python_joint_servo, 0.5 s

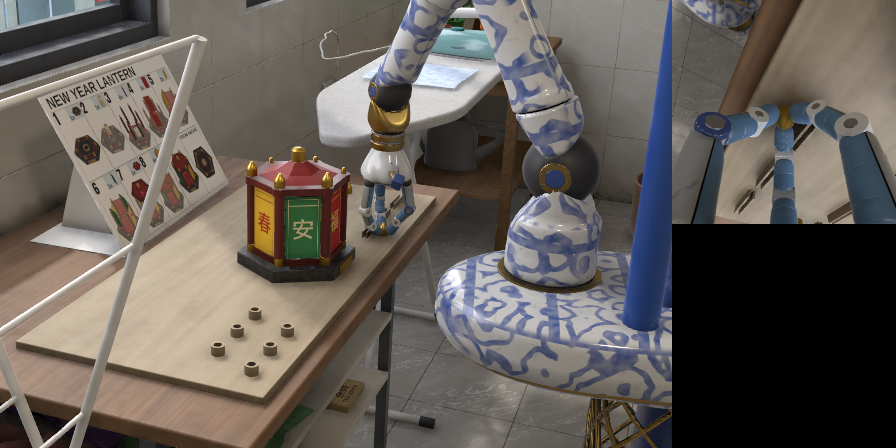R joints 12 20 -27 129 16 34 -39, 341 -204 30, 0 0 -100, 98 -20 0, 11, tips 0 -13 146, 13 7 146, -11 7 146. Torso joints 465. Base. Camera 187 1442 671, 14 -92 -36, -99 -16 3
arm.servo_j([0.213, 0.358, -0.466, 2.244, 0.283, 0.595, -0.686])
arm.gripper.move(0.011)
arm.move_thumb(0.000, -0.013, 0.146)
arm.move_index(0.013, 0.007, 0.146)
arm.move_middle(-0.011, 0.007, 0.146)
torso.move(0.465)
base.move(0.000, 0.000, 0.000)

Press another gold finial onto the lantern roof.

arm.servo_j([0.129, 0.226, -0.536, 2.191, 0.166, 0.763, -0.518])
arm.gripper.move(0.013)
arm.move_thumb(0.000, 0.008, 0.132)
arm.move_index(-0.015, -0.008, 0.125)
arm.move_middle(0.016, -0.009, 0.125)
